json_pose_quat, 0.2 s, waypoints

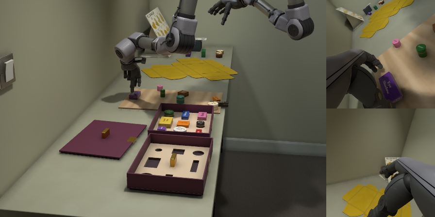R 431 -227 334, 38 42 -82, 92 -14 36, 96, tips 15 -12 123, 26 105 124, 5 106 125, -16 106 122, -40 102 103. L 420 273 59, 0 1 -100, -70 71 0, 83, tips 15 2 124, 25 -95 125, 5 -96 125, -11 -40 66, -27 -38 59. Base. Camera -1326 1352 676, 77 -55 -33, -58 -82 0
{"right": {"position": [0.431, -0.227, 0.334], "rotation": [0.023, -0.693, -0.657, -0.296], "gripper": 0.096, "thumb": [0.015, -0.012, 0.123], "index": [0.026, 0.105, 0.124], "middle": [0.005, 0.106, 0.125], "ring": [-0.016, 0.106, 0.122], "little": [-0.040, 0.102, 0.103]}, "left": {"position": [0.420, 0.273, 0.059], "rotation": [0.001, -0.379, 0.925, 0.002], "gripper": 0.083, "thumb": [0.015, 0.002, 0.124], "index": [0.025, -0.095, 0.125], "middle": [0.005, -0.096, 0.125], "ring": [-0.011, -0.040, 0.066], "little": [-0.027, -0.038, 0.059]}, "base": [0.000, 0.000, 0.000]}

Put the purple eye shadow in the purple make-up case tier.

{"right": {"rotation": [0.024, -0.694, -0.657, -0.294]}, "left": {"position": [0.420, 0.272, 0.040], "rotation": [0.001, -0.382, 0.924, 0.002], "thumb": [0.015, 0.001, 0.124], "index": [0.025, -0.094, 0.125], "little": [-0.027, -0.038, 0.058]}}
